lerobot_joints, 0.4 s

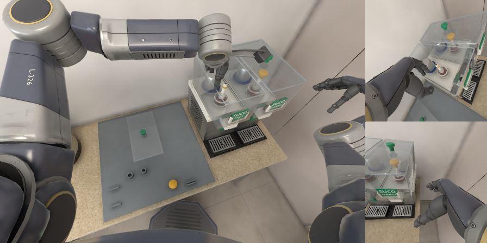R joints 38 68 33 36 16 -100 -43, 561 -497 356, -4 50 -87, 100 8 0, 96, tips 15 -12 123, 21 106 124, 4 106 125, -13 107 122, -28 104 102. L joints 8 104 -93 88 68 -71 75, 522 -76 445, 2 -6 -100, -98 20 -3, 40, tips 15 -19 125, 24 -74 126, 7 -75 125, -10 -40 66, -21 -39 59. Torso joints 759. Base. Head 6 57. Camera 104 5 820, 54 5 -84, 10 -100 0
{"right_j1.pos": 37.9, "right_j2.pos": 68.0, "right_j3.pos": 32.6, "right_j4.pos": 36.5, "right_j5.pos": 16.5, "right_j6.pos": -99.8, "right_j7.pos": -42.9, "right_grip.pos": 100, "right_thumb_x.pos": 15.0, "right_thumb_y.pos": -12.0, "right_thumb_z.pos": 123.1, "right_index_x.pos": 21.1, "right_index_y.pos": 105.7, "right_index_z.pos": 124.2, "right_middle_x.pos": 4.0, "right_middle_y.pos": 106.3, "right_middle_z.pos": 125.3, "right_ring_x.pos": -12.5, "right_ring_y.pos": 106.7, "right_ring_z.pos": 121.6, "right_little_x.pos": -28.1, "right_little_y.pos": 104.4, "right_little_z.pos": 102.2, "left_j1.pos": 8.5, "left_j2.pos": 104.1, "left_j3.pos": -93.3, "left_j4.pos": 87.7, "left_j5.pos": 68.0, "left_j6.pos": -71.4, "left_j7.pos": 75.2, "left_grip.pos": 42, "left_thumb_x.pos": 14.6, "left_thumb_y.pos": -19.4, "left_thumb_z.pos": 124.5, "left_index_x.pos": 24.2, "left_index_y.pos": -74.4, "left_index_z.pos": 126.0, "left_middle_x.pos": 6.7, "left_middle_y.pos": -74.6, "left_middle_z.pos": 125.3, "left_ring_x.pos": -9.8, "left_ring_y.pos": -40.4, "left_ring_z.pos": 65.9, "left_little_x.pos": -21.3, "left_little_y.pos": -39.4, "left_little_z.pos": 59.4, "t1.pos": 758.6, "forward.pos": 0.0, "left.pos": 0.0, "turn_left.pos": 0.0, "pan.pos": 5.7, "tilt.pos": 57.2}

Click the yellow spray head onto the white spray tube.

{"right_j1.pos": 38.0, "right_j2.pos": 68.1, "right_j3.pos": 32.6, "right_j4.pos": 36.3, "right_j5.pos": 16.4, "right_j6.pos": -99.7, "right_j7.pos": -42.9, "right_grip.pos": 100, "right_thumb_x.pos": 14.9, "right_thumb_y.pos": -12.0, "right_thumb_z.pos": 123.1, "right_index_x.pos": 21.1, "right_index_y.pos": 105.6, "right_index_z.pos": 124.3, "right_middle_x.pos": 3.9, "right_middle_y.pos": 106.3, "right_middle_z.pos": 125.3, "right_ring_x.pos": -12.6, "right_ring_y.pos": 106.7, "right_ring_z.pos": 121.6, "right_little_x.pos": -28.2, "right_little_y.pos": 104.3, "right_little_z.pos": 102.2, "left_j1.pos": 24.4, "left_j2.pos": 102.1, "left_j3.pos": -92.2, "left_j4.pos": 110.7, "left_j5.pos": 67.1, "left_j6.pos": -62.9, "left_j7.pos": 67.3, "left_grip.pos": 62, "left_thumb_x.pos": 14.7, "left_thumb_y.pos": -9.3, "left_thumb_z.pos": 124.4, "left_index_x.pos": 24.1, "left_index_y.pos": -84.0, "left_index_z.pos": 125.9, "left_middle_x.pos": 6.7, "left_middle_y.pos": -84.7, "left_middle_z.pos": 125.2, "left_ring_x.pos": -9.8, "left_ring_y.pos": -40.6, "left_ring_z.pos": 65.8, "left_little_x.pos": -21.0, "left_little_y.pos": -39.5, "left_little_z.pos": 59.5, "t1.pos": 757.9, "forward.pos": 0.0, "left.pos": 0.0, "turn_left.pos": 0.0, "pan.pos": 5.7, "tilt.pos": 57.2}
